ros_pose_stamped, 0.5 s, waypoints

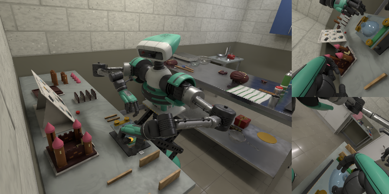R 327 104 145, 2 10 -99, -23 97 9, 42, tips 14 18 124, 24 75 125, 6 75 125, -10 40 66, -22 40 59. L 518 366 187, 39 -13 -91, -4 99 -16, 16, tips 17 -26 107, 17 -69 108, 6 -44 74, -10 -40 66, -21 -39 60. Base. Camera 770 787 658, -55 -70 -45, -80 59 7
right_pose: {position: {x: 0.3268, y: 0.1039, z: 0.1455}, orientation: {x: -0.113, y: 0.992, z: 0.049, w: 0.017}}
right_gripper: {position: 0.0416}
right_thumb: {thumb_x: 0.0143, thumb_y: 0.0183, thumb_z: 0.1240}
right_index: {index_x: 0.0242, index_y: 0.0748, index_z: 0.1250}
right_middle: {middle_x: 0.0061, middle_y: 0.0751, middle_z: 0.1253}
right_ring: {ring_x: -0.0100, ring_y: 0.0404, ring_z: 0.0657}
right_little: {little_x: -0.0215, little_y: 0.0396, little_z: 0.0590}
left_pose: {position: {x: 0.5185, y: 0.3661, z: 0.1874}, orientation: {x: -0.038, y: 0.976, z: -0.076, w: 0.199}}
left_gripper: {position: 0.0156}
left_thumb: {thumb_x: 0.0170, thumb_y: -0.0256, thumb_z: 0.1066}
left_index: {index_x: 0.0170, index_y: -0.0687, index_z: 0.1080}
left_middle: {middle_x: 0.0064, middle_y: -0.0438, middle_z: 0.0743}
left_ring: {ring_x: -0.0100, ring_y: -0.0399, ring_z: 0.0658}
left_little: {little_x: -0.0211, little_y: -0.0388, little_z: 0.0597}
base: {forward: 0.0000, left: 0.0000, turn_left: 0.000}

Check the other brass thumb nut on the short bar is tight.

right_pose: {position: {x: 0.3309, y: 0.0673, z: 0.1183}, orientation: {x: -0.291, y: 0.957, z: -0.003, w: 0.000}}
right_gripper: {position: 0.0417}
right_thumb: {thumb_x: 0.0145, thumb_y: 0.0183, thumb_z: 0.1240}
right_index: {index_x: 0.0242, index_y: 0.0746, index_z: 0.1250}
right_middle: {middle_x: 0.0061, middle_y: 0.0749, middle_z: 0.1253}
right_little: {little_x: -0.0213, little_y: 0.0396, little_z: 0.0591}
left_pose: {position: {x: 0.5186, y: 0.3661, z: 0.1873}, orientation: {x: -0.038, y: 0.976, z: -0.076, w: 0.199}}
left_gripper: {position: 0.0155}
left_thumb: {thumb_x: 0.0169, thumb_y: -0.0248, thumb_z: 0.1067}
left_index: {index_x: 0.0167, index_y: -0.0687, index_z: 0.1079}
left_middle: {middle_x: 0.0064, middle_y: -0.0438, middle_z: 0.0744}
left_ring: {ring_x: -0.0101, ring_y: -0.0396, ring_z: 0.0655}
left_little: {little_x: -0.0214, little_y: -0.0392, little_z: 0.0591}
base: {forward: -0.0001, left: -0.0001, turn_left: 0.000}
